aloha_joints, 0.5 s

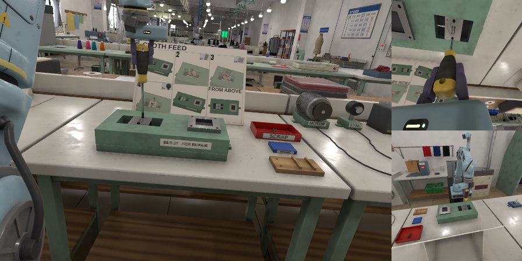R joints -9 28 -15 81 -16 83 -51, 609 -2 228, 3 -1 -100, -36 93 -2, 31. Torso joints 436. Base. Camera -56 -173 298, 93 -1 -36, 3 -100 8
[-0.164, 0.497, -0.258, 1.412, -0.288, 1.441, -0.883, 0.43, 0.436, 0.000, 0.000, 0.000]

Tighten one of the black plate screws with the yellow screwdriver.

[-0.319, 0.576, -0.528, 1.350, -0.170, 1.501, -0.048, 0.00, 0.436, 0.000, 0.000, 0.000]
